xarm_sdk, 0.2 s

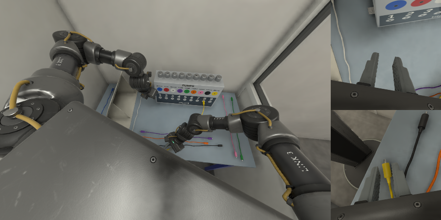R 250 97 883, -49 31 -82, 53 85 0, 21. L 465 320 1051, 35 1 -94, 0 -100 -1, 25. Base. Head 28 58. Camera 110 33 1611, 46 25 -85, 47 -88 0
right.set_servo_cartesian([249.8, 97.3, 882.8, 179.8, -35.1, 147.9])
right.set_gripper_position(165)
left.set_servo_cartesian([464.7, 319.7, 1050.5, -179.3, -20.5, -0.1])
left.set_gripper_position(196)
base.move(0.0, 0.0, 0.0)
head.move(28.0, 58.3)

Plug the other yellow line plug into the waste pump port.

right.set_servo_cartesian([248.5, 97.8, 873.7, 179.8, -35.0, 147.9])
left.set_servo_cartesian([465.1, 319.1, 1050.6, -179.3, -20.5, -0.2])
head.move(28.0, 58.1)
